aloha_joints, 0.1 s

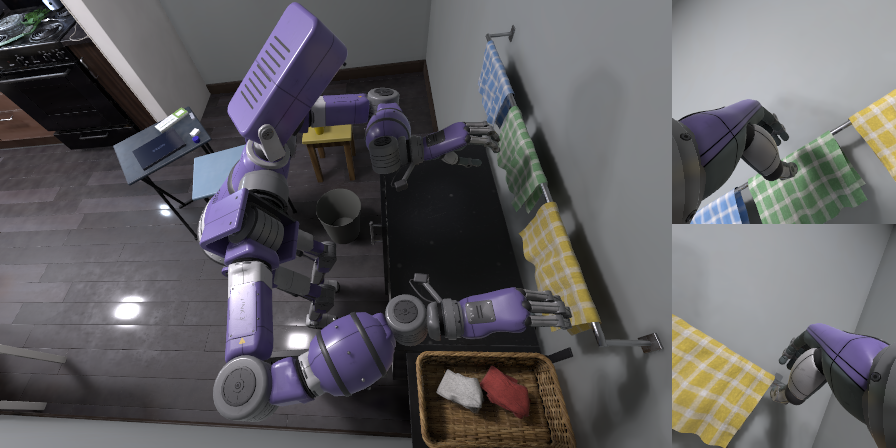R joints 147 87 -116 115 -9 -29 100, 605 -379 1179, 87 0 -50, 50 0 87, 38, tips 15 20 124, 21 74 126, 4 73 125, -12 74 121. L joints 104 19 -72 119 -14 -94 71, 585 -26 1180, 86 0 -50, -50 0 -86, 37, tips 15 -21 124, 21 -73 125, 4 -73 125, -13 -74 122. Torso joints 403. Base. Camera 349 -537 1750, -14 52 -84, 99 3 -15
[1.821, 0.325, -1.252, 2.070, -0.245, -1.642, 1.239, 0.39, 0.015, -0.021, 0.124, 0.021, -0.073, 0.125, 0.004, -0.073, 0.125, -0.013, -0.074, 0.122, 2.558, 1.510, -2.017, 2.007, -0.165, -0.503, 1.744, 0.40, 0.015, 0.020, 0.124, 0.021, 0.074, 0.126, 0.004, 0.073, 0.125, -0.012, 0.074, 0.121, 0.403, 0.000, 0.000, 0.000]

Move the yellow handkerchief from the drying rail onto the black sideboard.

[1.841, 0.206, -1.270, 1.941, -0.267, -1.631, 1.247, 0.39, 0.015, -0.020, 0.124, 0.021, -0.073, 0.125, 0.004, -0.073, 0.125, -0.013, -0.074, 0.122, 2.554, 1.480, -2.017, 1.971, -0.173, -0.497, 1.765, 0.40, 0.015, 0.020, 0.124, 0.021, 0.074, 0.126, 0.004, 0.073, 0.125, -0.012, 0.074, 0.121, 0.404, 0.000, 0.000, 0.000]
